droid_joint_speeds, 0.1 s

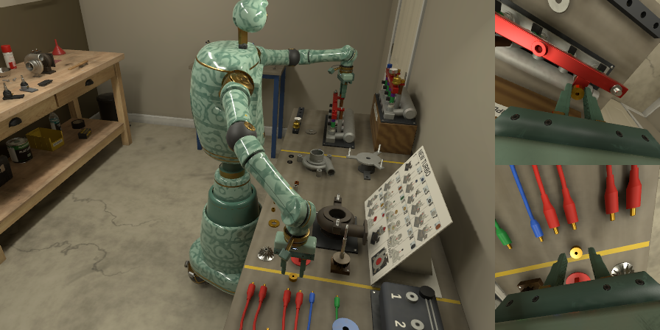R joints 65 83 -93 44 -89 77 -149, 279 -754 39, -1 0 -100, -99 13 0, 41. L joints 78 51 -63 76 119 -124 -107, 539 396 173, 0 0 -100, -16 99 0, 22. Torso joints 373. Base. Camera 221 -1550 851, -8 86 -50, 100 10 0

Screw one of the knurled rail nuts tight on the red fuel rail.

[0.00, 0.00, 0.00, 0.01, 0.00, 0.00, 0.00, 0.63, -0.18, -0.07, 0.31, 0.02, -0.06, -0.25, -1.94, 1.00, 0.000, 0.000, 0.000, 0.00]
